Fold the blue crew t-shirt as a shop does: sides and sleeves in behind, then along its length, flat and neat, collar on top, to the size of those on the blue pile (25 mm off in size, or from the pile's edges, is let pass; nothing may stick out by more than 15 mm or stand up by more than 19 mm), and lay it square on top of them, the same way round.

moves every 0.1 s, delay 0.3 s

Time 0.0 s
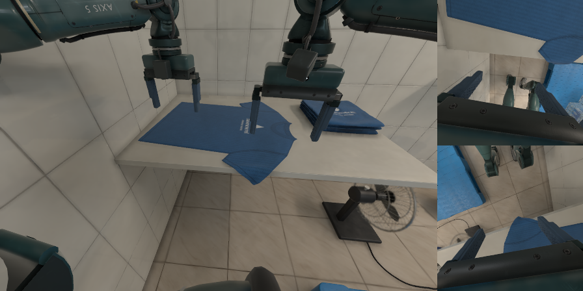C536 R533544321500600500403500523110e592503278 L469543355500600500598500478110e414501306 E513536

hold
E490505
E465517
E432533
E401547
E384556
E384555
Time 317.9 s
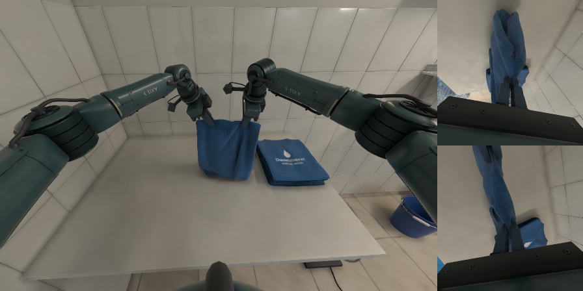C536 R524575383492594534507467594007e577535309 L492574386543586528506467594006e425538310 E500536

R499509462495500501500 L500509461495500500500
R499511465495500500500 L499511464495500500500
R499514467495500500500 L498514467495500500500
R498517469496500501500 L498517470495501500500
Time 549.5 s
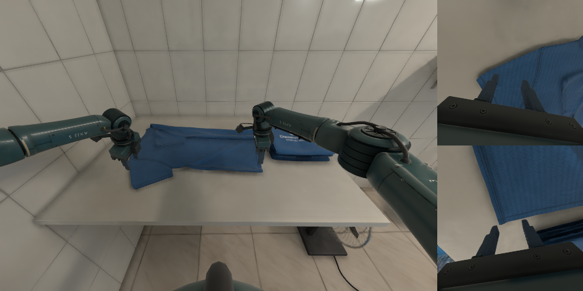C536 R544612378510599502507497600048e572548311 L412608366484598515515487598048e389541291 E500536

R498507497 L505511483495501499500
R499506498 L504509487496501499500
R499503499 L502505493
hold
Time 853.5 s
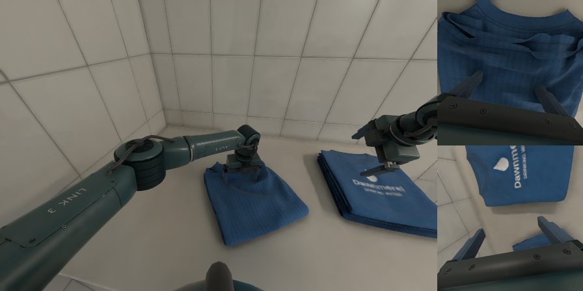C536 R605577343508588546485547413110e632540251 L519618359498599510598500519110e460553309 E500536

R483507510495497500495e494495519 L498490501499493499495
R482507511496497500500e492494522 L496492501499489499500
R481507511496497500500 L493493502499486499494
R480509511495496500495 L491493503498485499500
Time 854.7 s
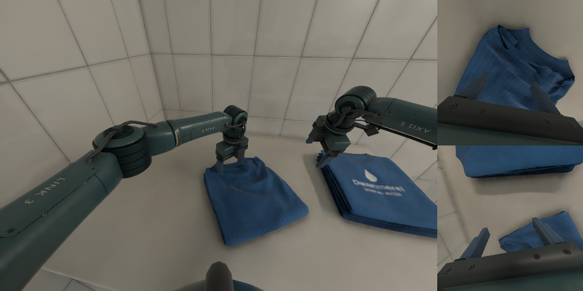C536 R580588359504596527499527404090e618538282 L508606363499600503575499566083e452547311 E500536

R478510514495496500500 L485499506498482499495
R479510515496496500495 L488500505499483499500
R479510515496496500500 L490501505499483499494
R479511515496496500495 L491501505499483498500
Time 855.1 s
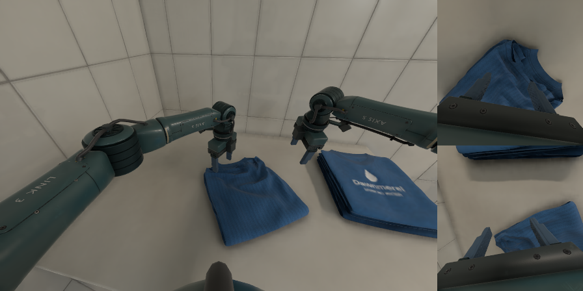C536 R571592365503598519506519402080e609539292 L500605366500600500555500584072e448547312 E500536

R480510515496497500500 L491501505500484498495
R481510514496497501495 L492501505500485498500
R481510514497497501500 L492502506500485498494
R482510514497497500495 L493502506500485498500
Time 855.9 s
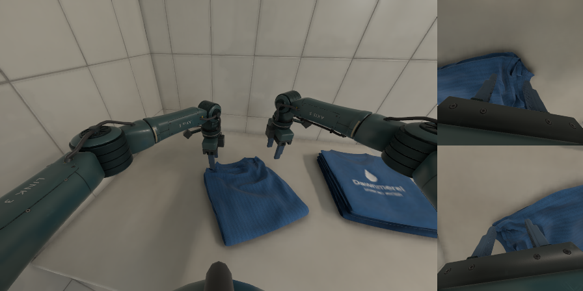C536 R553601378501600507516507402060e585543307 L493606370506600501509499600055e442548312 E500536

R488508510498498501500 L497503503500489498500
R489507509498498501500 L497503503500490499500
R490506509498498500500 L497503503500491499500
R492505509 L498503503500493499500
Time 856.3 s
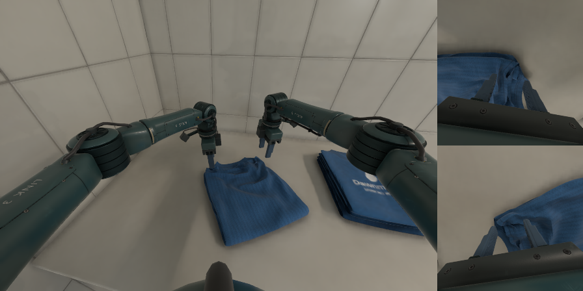C536 R547605383500600503519503402055e572545311 L491607372509600501491499600055e440549312 E500536

R493504506499499500500 L497503502500494499500
L499501501
hold
hold
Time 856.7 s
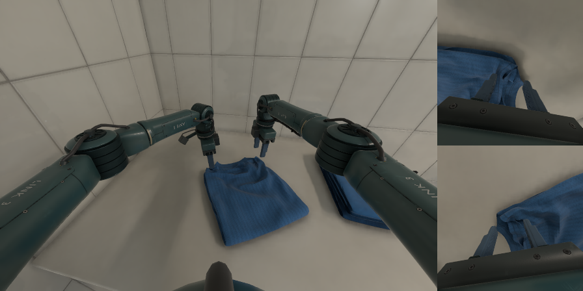C536 R543607386500600500522500402055e556547312 L490609373510599502479500598055e439550312 E500536

hold
R499502500500500499523 L500501499500500500515
R499503499 L501503498
R499505498 L501505498500500501500
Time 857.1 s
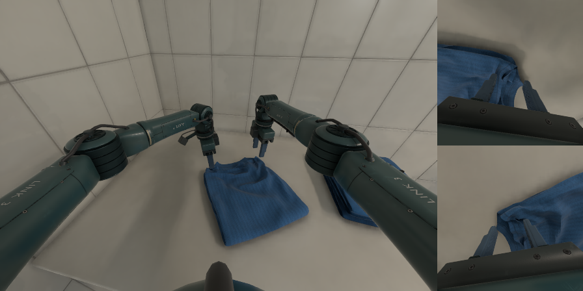C536 R543607386500600500522500402055e555547312 L490609373510599502479500598055e439550312 E500536

R501506498 L501505498
R500507498 L502505497
R499507499 L501506497499500501500
R499508499 L501507498
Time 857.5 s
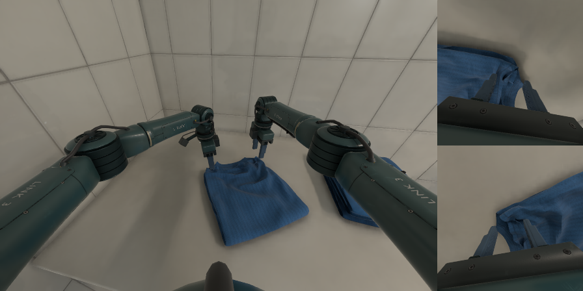C536 R543609386501600500522500402064e557548312 L490610372510600502479500598055e439551312 E500536

R500508499 L501508499500500501500
R501509500 L500508499
R500509500 L500508499
R499509500 L500508500
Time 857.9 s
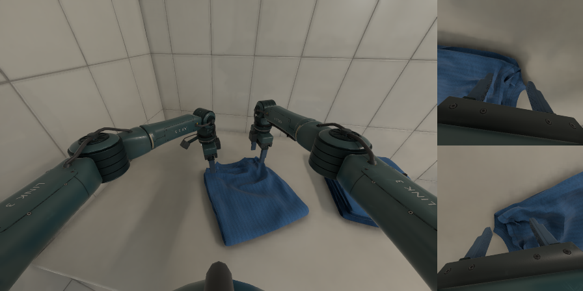C536 R543613385501600500522500402078e558550312 L491613371508600502478500598070e440552312 E500536

R500508500 L500507501500500501500
R500508500 L500507500
R500508500 L500507500
R499508500 L500507500
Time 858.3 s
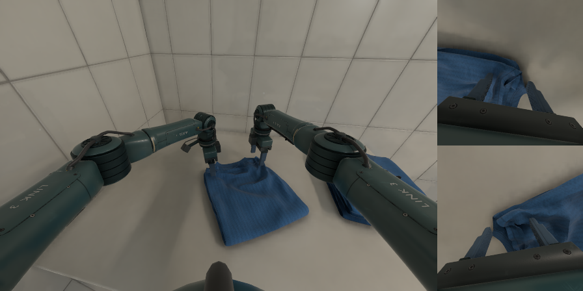C536 R543616385501600500522500402078e556552312 L491617371508600502478500598070e441554311 E500536

R500506500 L500506500
R500505500 L500505500
R500504500 L500503500
L500502500
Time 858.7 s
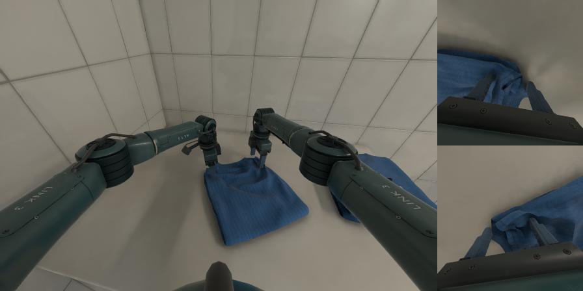C536 R543620385500600500522500402078e553554312 L491620371507600502478500598070e442555311 E500536

hold
hold
hold
hold
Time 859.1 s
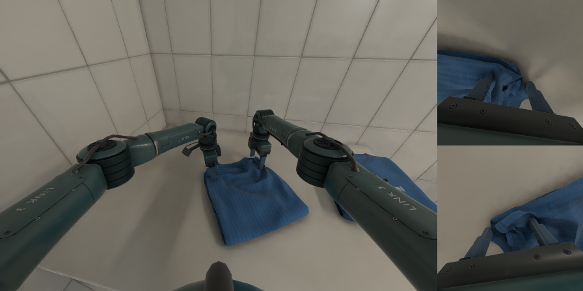C536 R543621385501600500522500402078e552554311 L491621371507600502478500598070e442556311 E500536

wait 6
R501500500500500500495 L500500500500500501495
hold
R501501499500500500495 L500500499
R501501498 L500501498500500500495
R501500498500500500495
R501500498 L501501499500500500495
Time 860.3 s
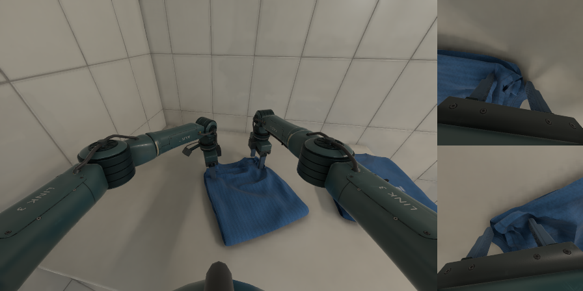C536 R543621385501600500522500402069e553554312 L491621371506600502478500598065e442555311 E500536

R500500498500500500495 L500500498
R501501499 L500500498500500500495
R501500499500499500495 L500500499
L500500499500500500495
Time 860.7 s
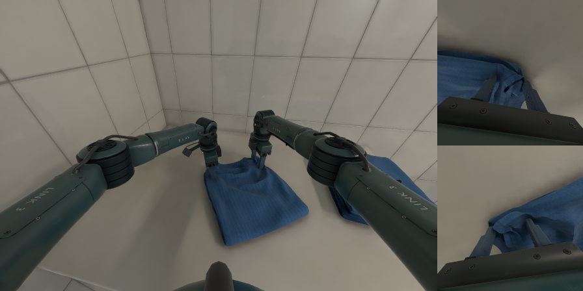C536 R543621384501600500522500402059e559554312 L491621370506600502478500598055e441556311 E500536

R500500500500500500495
L500501500500500500495
R500501500500500500495
L501500500500500500495
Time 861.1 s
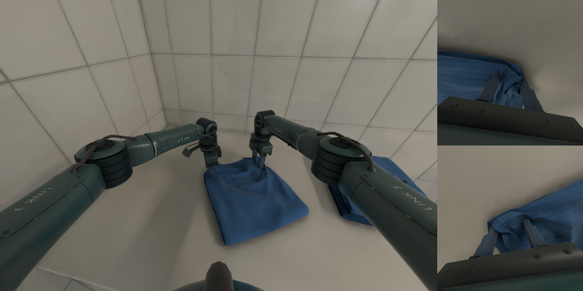C536 R544621384501600500522500403049e560554312 L491621370506600502478500598045e441556311 E500536

R500500500500500500495
L500500501500500500497
R500500500500500500497
L501500500
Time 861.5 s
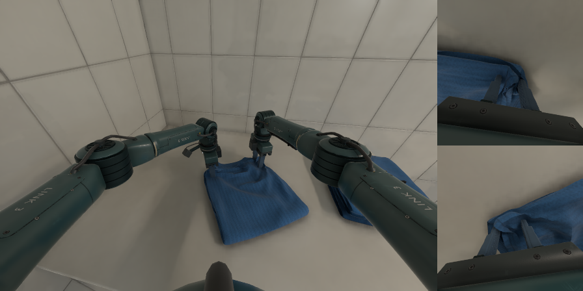C536 R544621384501600500522500403039e560554312 L491621370506600502478500598035e441556311 E500536

hold
L500500500
hold
R500500500500500500495 L499500500500500500495
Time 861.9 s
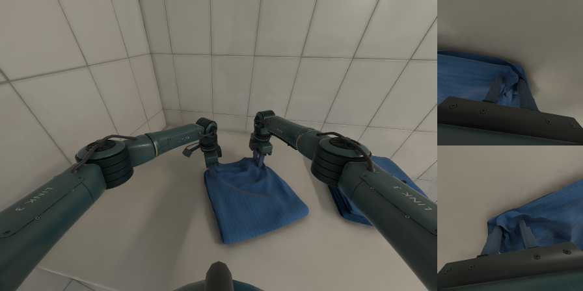C536 R544621384501600500522500403036e560554312 L491621370506600501478500598032e441556311 E500536

R501500500
R501500500500500500495
R501500500 L499501500500500500495
R501500499500500500495
R502500499 L499500500500500500495
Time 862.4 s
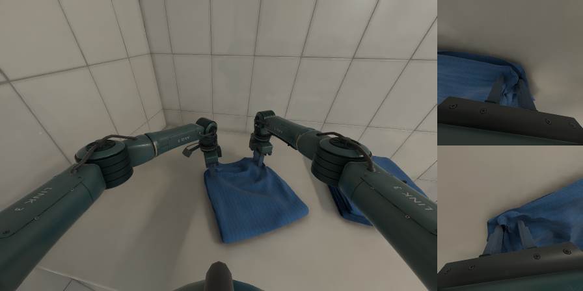C536 R544621384501600500522500403027e560554312 L491621370506600501478500598027e441556311 E500536

R502500500500500500495 L499500500
L499500500500500500495
R500500500500500500495
L500500500500500500496
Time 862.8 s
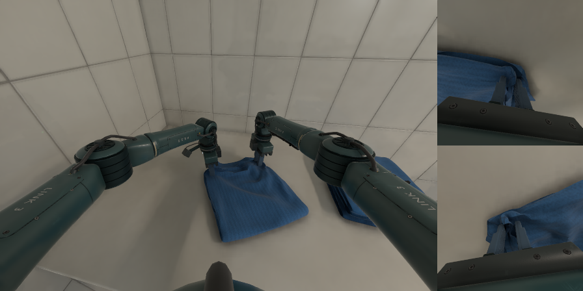C536 R545621383501600500522500403017e561554311 L491621370506600501478500598018e440556311 E500536

R500500500500500500497
L500501500500500500497
R500501500500500500497
hold
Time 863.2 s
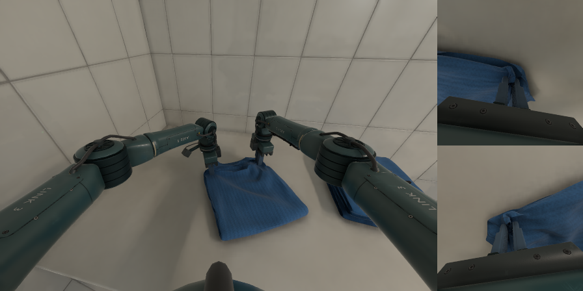C536 R545621383501600500522500403008e562554312 L490621370507600501478500598009e440556311 E500536

hold
R501501500 L499501500
R501501500500500500497
R500501500
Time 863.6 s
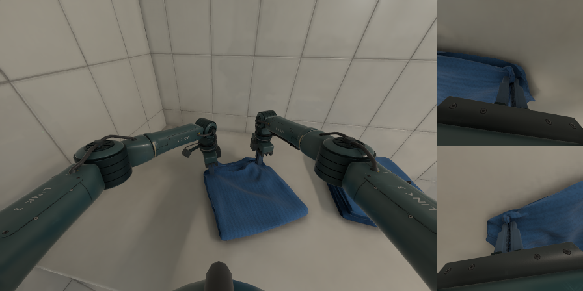C536 R545621383501600500522500403004e562554311 L490621370507600501478500598008e440556311 E500536

hold
R500501500500500500505
hold
hold
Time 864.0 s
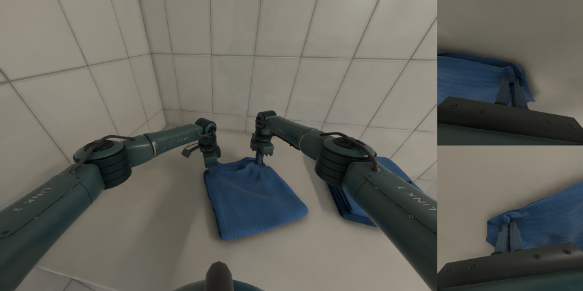C536 R545621383501600500522500403004e562554311 L490621370507600501478500598008e440556311 E500536

R500498499 L500498500
R501496499 L500495499
R502493498 L500493498
R501491497 L500491498
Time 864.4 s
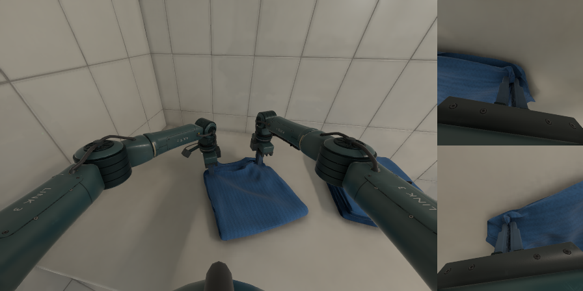C536 R545621383501600500522500403004e563554311 L490621370507600501478500598008e440556311 E500536

R501490497 L501490498
R502490497 L501490497
R502490498 L501490497
R501490498 L501491498
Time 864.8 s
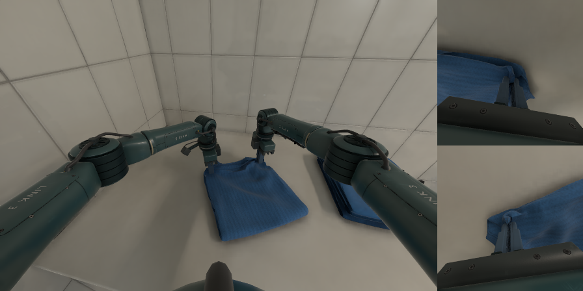C536 R545617382501600500522500403004e567552311 L490617369506600501478500598008e438554311 E500536

R501492498 L500492498
R501494498 L500494498
R500497499
hold
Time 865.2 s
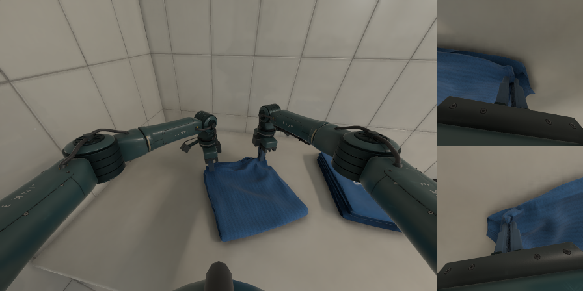C536 R546613381501600500522500403004e570550311 L491613368506600502478500598008e437552312 E500536

hold
hold
hold
R500500500
hold
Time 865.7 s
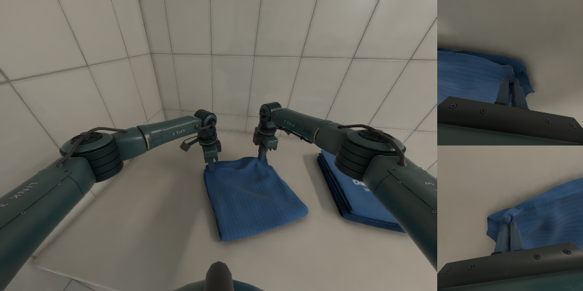C536 R546613381501600500522500403004e571549311 L491612367506600501478500598008e437551312 E500536

R500499500
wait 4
R500497498 L501496497
R501493496 L501492494501500500500
R502489494501501501500 L501488492
R503487493 L501487491501500500500
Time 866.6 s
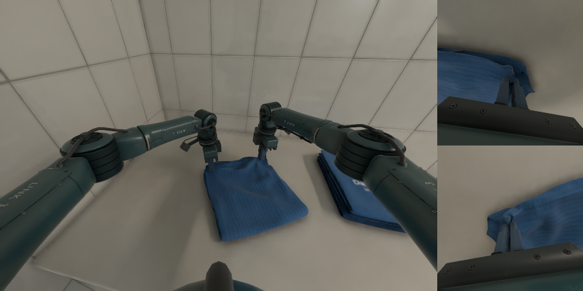C536 R546612381501600500522500403004e571549311 L491612367506600501478500598008e436551312 E500536

R503485492501500501500 L503485489501500500500
R502483491501500501500 L502484488502499500500
R503482490502500501500e519487495 L502482487
R503482490 L502481486501500500500
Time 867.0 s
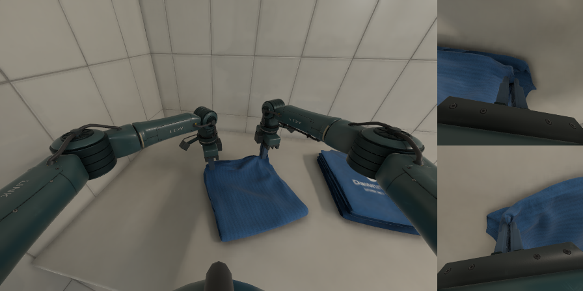C536 R547607378500600502522502402004e579546309 L491607363506600503478498598008e432548311 E500536

R503482490501500500500 L503481486502500500500
R503482490501500500500 L503481487502500500500
R503481490502500501500 L502482487501500500500
R503482490 L502483487501500500500
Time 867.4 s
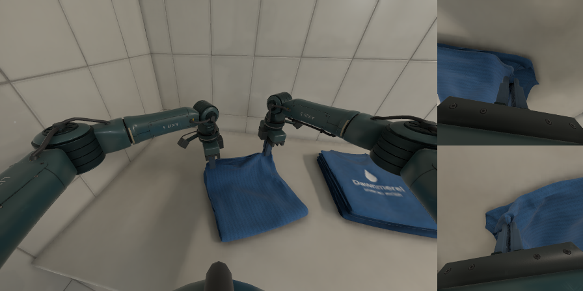C536 R548600374499600504522504402004e586541307 L493599357506600506478496597008e427544311 E500536

R502484492501500500500 L502484488501500500500
R502487493501500500500 L502486490501500500500
R502489494501500501500 L502489492501500500500
R502491495 L502492494
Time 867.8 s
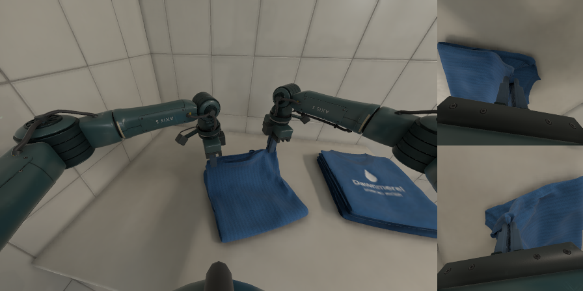C536 R549592370498600507522507403004e592537304 L494592352506599509478493597008e424540310 E500536

L501495496
hold
R500500500
R500500500
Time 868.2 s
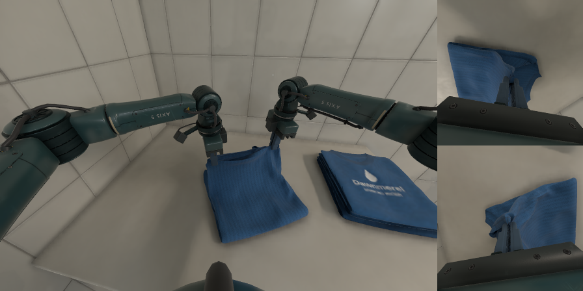C536 R550587367497600508522509403004e594536302 L494587348506599510478492597008e424538310 E500536

hold
L500500500501500500500
hold
hold
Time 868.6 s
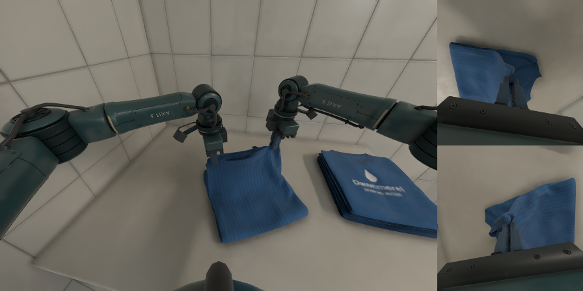C536 R550587367497600508522508403004e594536302 L494587348506599510478492597008e424538310 E500536

hold
B499500500
B494500498
L500500500 B484499495
R500499499501500500500 B473498492
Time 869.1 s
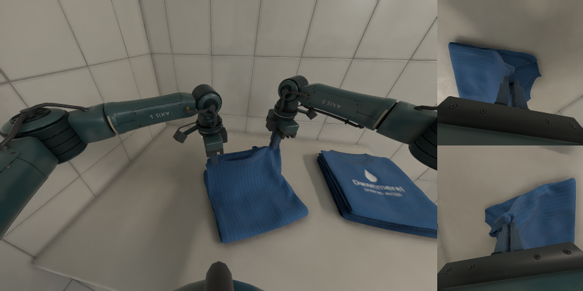C536 R550587367497600508522508403004e594536302 L494587348506599511478491597008e424538310 E500536

B464498489
B455498487
B447498484
B441498482
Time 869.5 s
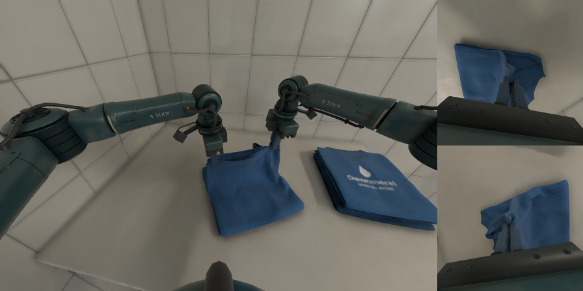C536 R550587367498600508522509403004e595536299 L494587348506599511478491597008e424538308 E500536

B438498481
B435497481
B434497480
B434497480
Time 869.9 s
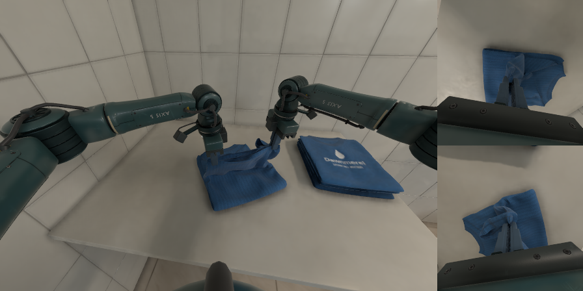C536 R550587367497600509522509403004e595536298 L494587348506599511478491597008e424538307 E500536

B437498481
B441498482
B447498483
B454498486
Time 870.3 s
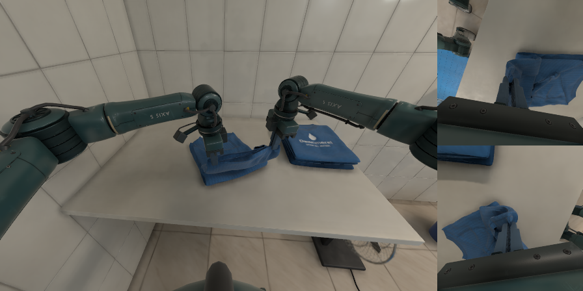C536 R550587367497600509522509403004e595536298 L494587348506599511478491597008e424538307 E500536

B462498489
B471499491
B481499494
B492499497
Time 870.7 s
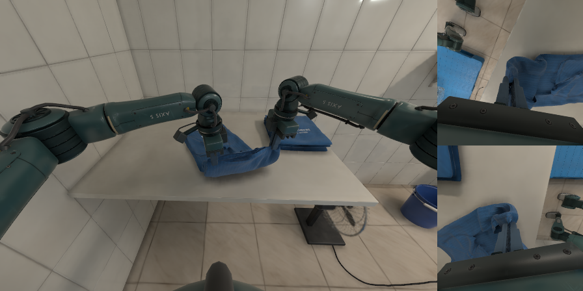C536 R550587368497600509522509403004e595536300 L494587348506599511478491597008e424538309 E500536

hold
hold
R500500500
hold
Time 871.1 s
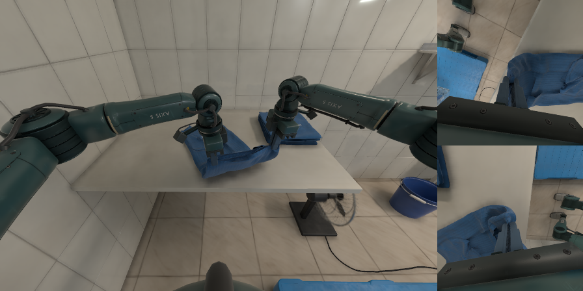C536 R550587367497600509522509403004e595536302 L494587348506599511478491597008e424538310 E500536

hold
hold
hold
hold
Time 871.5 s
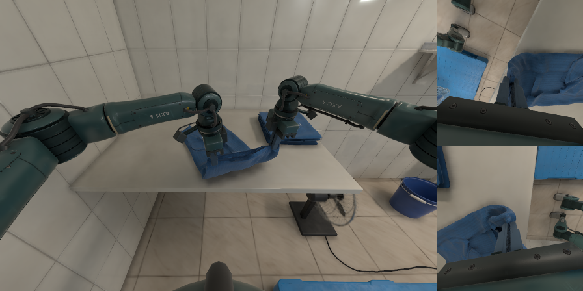C536 R550587367497600509522509403004e595536302 L494587348506599511478491597008e424538310 E500536

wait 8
R502502497501499500500 L502501496501499500500
R504504495503498501500 L505503492503499500500
R506506493504497502500 L507505490504498500500
R507507491504497502500 L508506488505497500500
R507508490505496502500 L509507486505497499500
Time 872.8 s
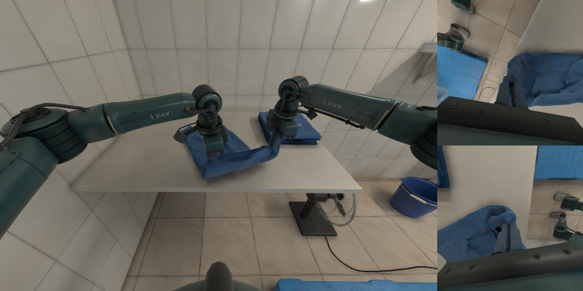C536 R551588366497599510523510403004e597537301 L495587347506599512477490597008e424538310 E500536

R508509490506496502500 L509508485506497499500
R509511489506495502500 L510510484506497500500
R509513488506495502500 L510511483507496500500
R509514488507495502500 L511513483507496499500
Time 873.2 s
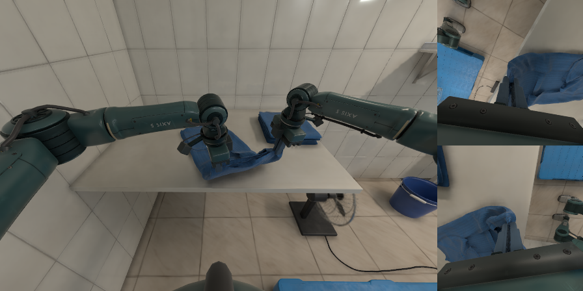C536 R554591363494598517528518406004e605539295 L499590342506598520472483595008e423539310 E500536

R508514488508494502500 L511514482508496499500
R508514488508494503500 L510515483508495500500
R508516488508494503500 L509515484508495500500
R508517489508496503500 L509516485508497500500
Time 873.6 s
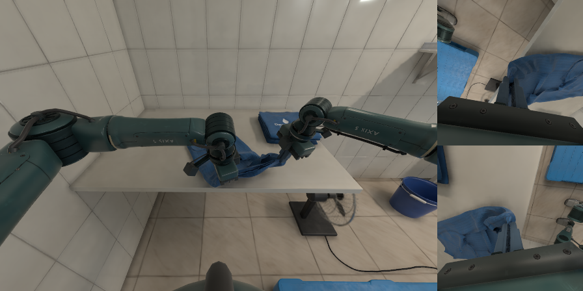C536 R557597358489596526534528410004e614543286 L503596335506595531467473590008e426541311 E500536

R507517489508498504500 L508517486509498501500
R506517489508500504500 L507518487509499502500
R506517490508500504500 L507518487509501503500
R505516491508500504500 L506519488509501503500
